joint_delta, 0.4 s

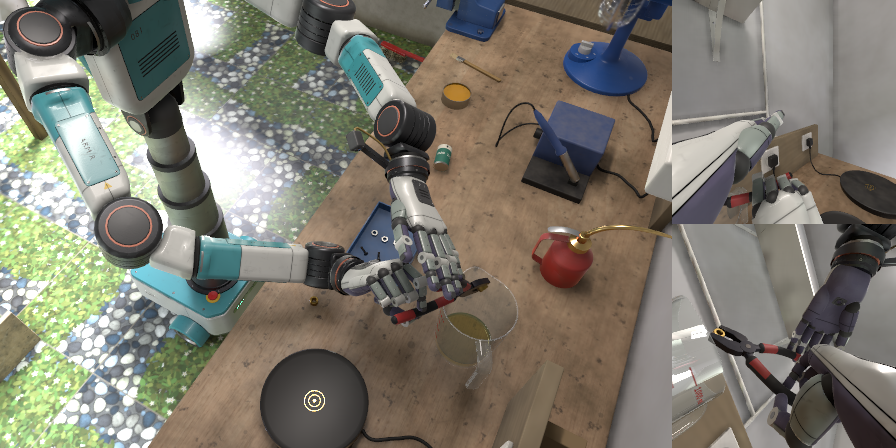R joints 63 32 -83 67 -64 -69 106, 758 -254 195, 88 -47 -6, 20 25 95, 0, tips 20 37 104, 19 59 104, 7 33 70, -8 29 64, -17 31 56. L joints 84 -3 -74 42 110 -28 1, 692 -242 257, -3 -74 -67, -82 40 -40, 26, tips 55 -104 74, 26 -140 93, 4 -150 97, -18 -142 92, -40 -121 80. Torso joints 461. Camera 806 -608 905, -27 51 -82, 88 48 1

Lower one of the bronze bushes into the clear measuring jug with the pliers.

R521536477531506575436501t501518486i503486491m500500500r500500499l500500501 L501492493479542511486501t501501501i500500500m500499499r500501501l500501501
